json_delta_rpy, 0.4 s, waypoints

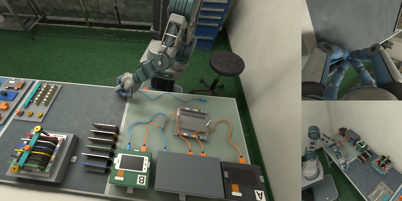R 414 -121 23, 16 -69 -71, -58 -65 50, 6, tips 0 -16 155, 9 0 152, 0 8 151, -17 0 155. Base. Camera 822 217 689, -51 -18 -84, -34 94 0

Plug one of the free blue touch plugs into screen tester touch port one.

{"arm": {"position": {"x": 7.1, "y": 15.4, "z": 32.7}, "rotation": {"roll": 0.0, "pitch": -0.1, "yaw": 0.5}, "grip": 0.00, "thumb": {"thumb_x": 0.0, "thumb_y": 14.0, "thumb_z": -7.0}, "index": {"index_x": -15.0, "index_y": 0.0, "index_z": -10.0}, "middle": {"middle_x": 0.0, "middle_y": -15.0, "middle_z": -10.0}, "ring": {"ring_x": 23.0, "ring_y": 0.0, "ring_z": -14.0}}, "base": {"forward": -0.1, "left": 0.0, "turn_left": 0.0}}
